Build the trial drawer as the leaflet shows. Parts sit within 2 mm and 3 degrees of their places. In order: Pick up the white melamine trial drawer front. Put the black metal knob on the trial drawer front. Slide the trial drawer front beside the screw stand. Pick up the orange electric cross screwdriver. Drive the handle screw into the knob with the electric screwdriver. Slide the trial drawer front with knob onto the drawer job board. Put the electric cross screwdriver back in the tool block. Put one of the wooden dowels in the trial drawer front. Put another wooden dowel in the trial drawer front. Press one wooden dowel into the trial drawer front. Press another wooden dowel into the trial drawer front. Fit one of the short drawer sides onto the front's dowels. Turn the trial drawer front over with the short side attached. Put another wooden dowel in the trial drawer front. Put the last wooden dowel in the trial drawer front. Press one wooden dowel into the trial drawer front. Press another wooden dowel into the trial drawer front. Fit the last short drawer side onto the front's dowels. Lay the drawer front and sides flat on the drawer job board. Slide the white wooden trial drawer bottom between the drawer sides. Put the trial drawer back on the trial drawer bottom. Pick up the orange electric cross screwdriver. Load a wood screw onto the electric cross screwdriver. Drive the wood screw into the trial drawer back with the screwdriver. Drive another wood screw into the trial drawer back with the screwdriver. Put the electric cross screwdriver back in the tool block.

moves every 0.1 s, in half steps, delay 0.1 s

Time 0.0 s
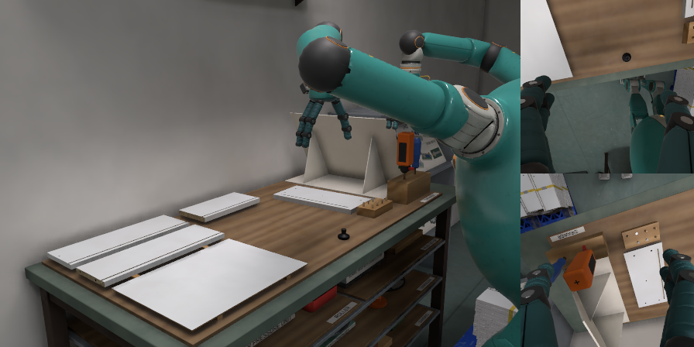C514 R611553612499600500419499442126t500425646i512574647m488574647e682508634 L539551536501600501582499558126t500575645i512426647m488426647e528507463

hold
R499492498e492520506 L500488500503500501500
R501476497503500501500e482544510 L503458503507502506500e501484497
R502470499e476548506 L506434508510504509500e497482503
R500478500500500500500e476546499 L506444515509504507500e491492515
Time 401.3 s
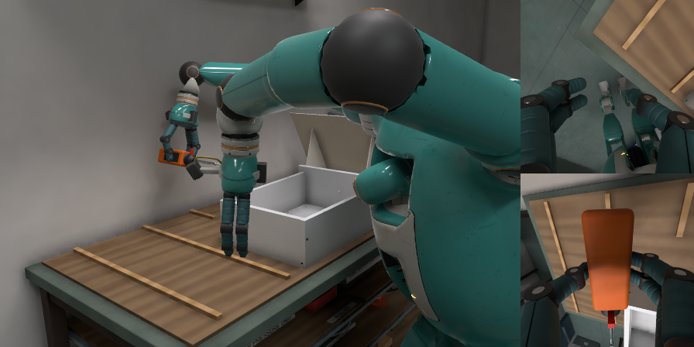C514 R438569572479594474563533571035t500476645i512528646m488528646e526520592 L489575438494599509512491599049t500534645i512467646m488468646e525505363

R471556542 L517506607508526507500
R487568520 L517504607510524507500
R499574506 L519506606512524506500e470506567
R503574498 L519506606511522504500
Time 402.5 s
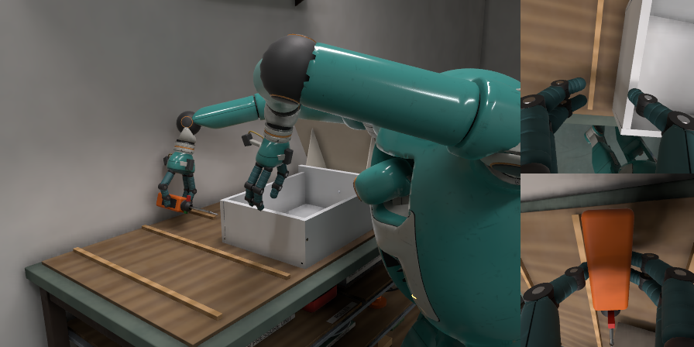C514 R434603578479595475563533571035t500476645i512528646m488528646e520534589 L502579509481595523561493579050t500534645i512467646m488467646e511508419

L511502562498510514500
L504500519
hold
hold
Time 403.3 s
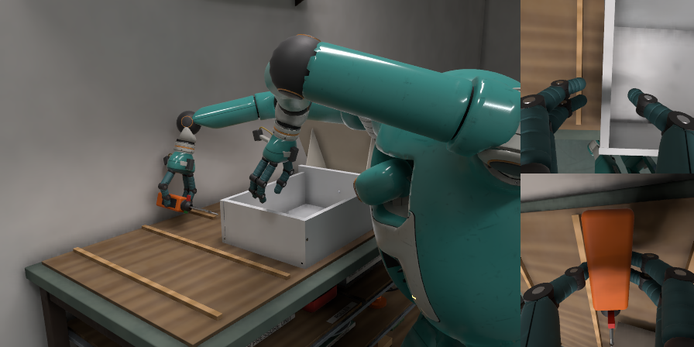C514 R434603579479595475563533571035t500476645i512528646m488528646e520534589 L503580520475594523566499575050t500534645i512467646m488467646e514507433

hold
hold
hold
R505498496501500502500 L502526499499500498500
R510498490 L503552498499498498500
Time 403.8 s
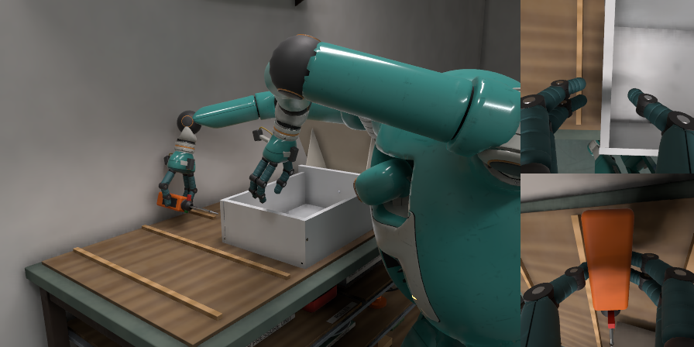C514 R434603579479595475563533571035t500476645i512528646m488528646e520534589 L503580520475594523566499575050t500534645i512467646m488467646e514507433

R513500488501500502500 L504552499
R512498489502500503500 L502542499
R508498494 L502536499
L502534499
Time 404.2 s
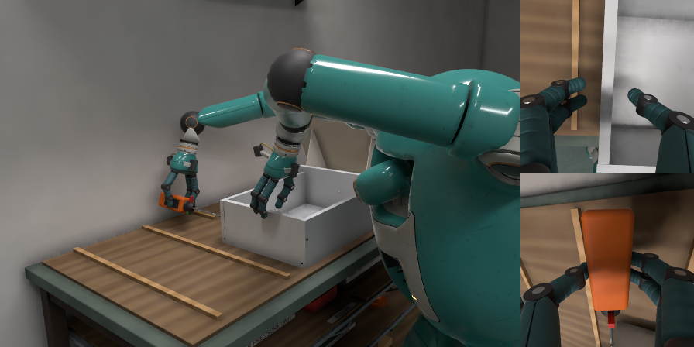C514 R436603577477594477562533571035t500476645i512528646m488528646e523532591 L504590520476594523565499576050t500534645i512467646m488467646e513513435

L501520502
L500506500
hold
Lt500496500i500503500m500503500
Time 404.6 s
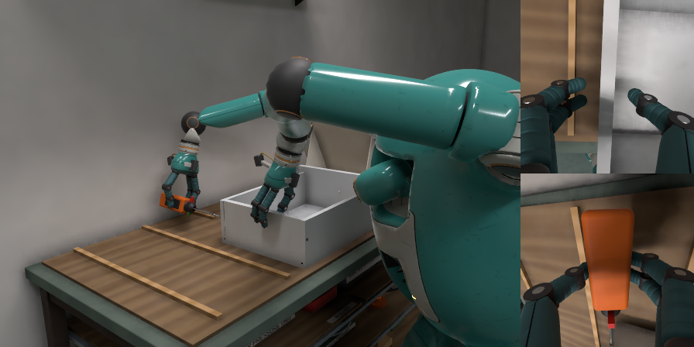C514 R436603577477594477562533571035t500476645i512528646m488528646e523532591 L504595520476594523565499576050t500534645i512467646m488467646e513515436

Lt500495500i500504500m500504500
hold
Lt500495500i500504500m500504500
Lt500495500i500504500m500504500
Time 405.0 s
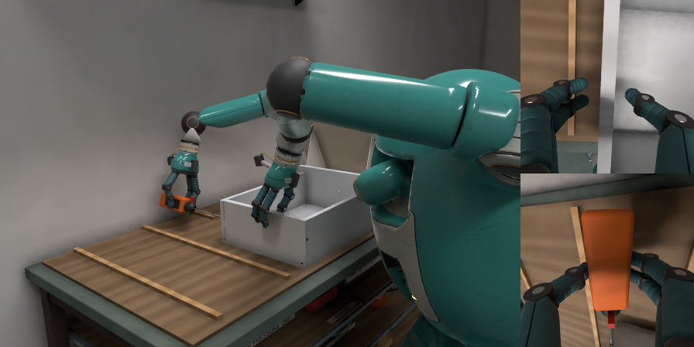C514 R436603576477594477562533571035t500476645i512528646m488528646e523532591 L504595520476594523565499576043t500530645i512470646m488470646e513515436

Li500504500m500504500
Lt500495500i500504500m500504500
Lt500496500i500504500m500504500
Lt500496500i500504500m500504500
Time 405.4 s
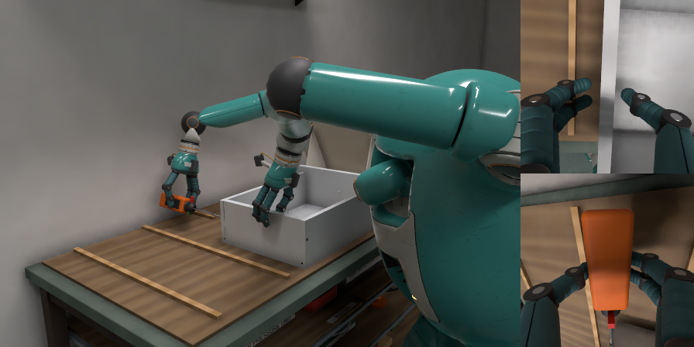C514 R436603576477594477562533571035t500476645i512528646m488528646e523532591 L504595520476594523565499576034t500525645i512474646m488475646e513515436

Lt500496500i500504500m500504500
Lt500496500i500504500m500504500
Lt500496500i500504500m500504500
Lt500496500m500504500
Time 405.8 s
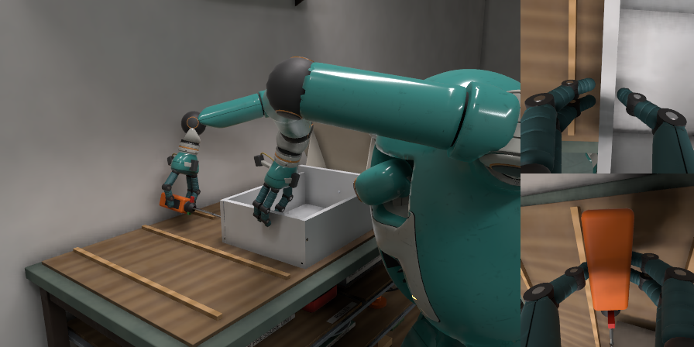C514 R436603576477594477562533571035t500476645i512528646m488528646e523532591 L504595520476594523565499576024t500520645i512478646m488479646e513515436

Lt500496500i500504500m500504500
Lt500496500m500504500
Lt500496500i500504500m500504500
Lt500496500i500504500m500504500
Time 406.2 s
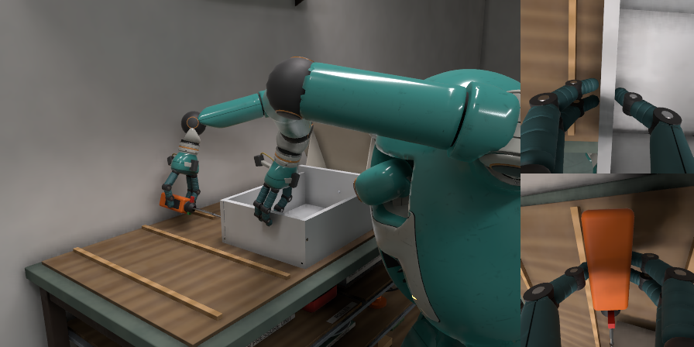C514 R436603576477594477562533571035t500476645i512528646m488528646e523532591 L504595520476594523565499576015t500515645i512482646m488483646e513515436

Lt500501500m500499500
Li500501500
Lt500487494i500508497m500509496
Lt500474487i500516493m500519492
Lt500467480i500525488m500526488
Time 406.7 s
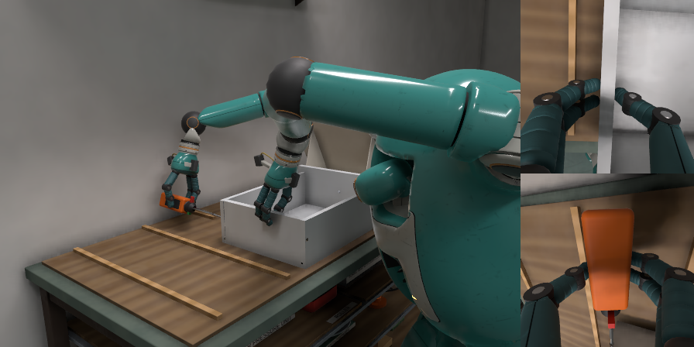C514 R436603576477594477562533571035t500476645i512528646m488528646e523532591 L504595520476594523565499576012t500514645i512485646m488485646e513515436

Lt500470481i500525488
hold
Lt500471482
hold
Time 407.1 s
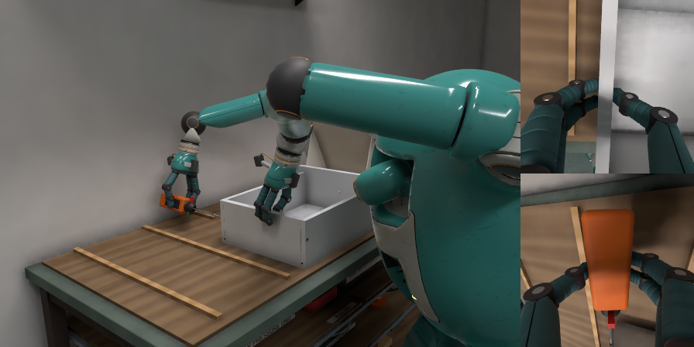C514 R436603576477594477562533571035t500476645i512528646m488528646e523532591 L504595520475594523565499576008t500511644i512486646m488486646e513515436

hold
hold
R500498500
hold
R499498498
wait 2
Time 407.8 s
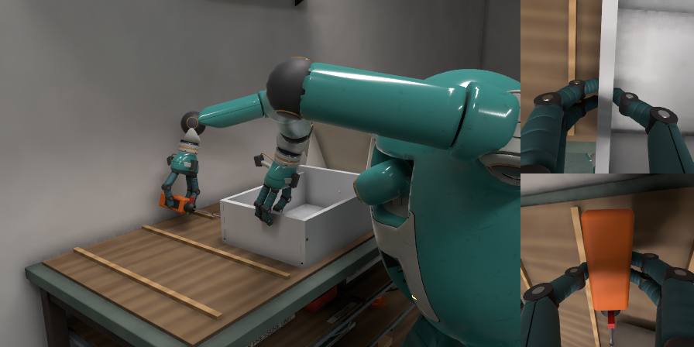C514 R436603576477594477562533571035t500476645i512528646m488528646e523532591 L504595520475594522565499576008t500511644i512486646m488486646e513515436

hold
hold
R500496497499498498500
R501496494
R499498496499498498500
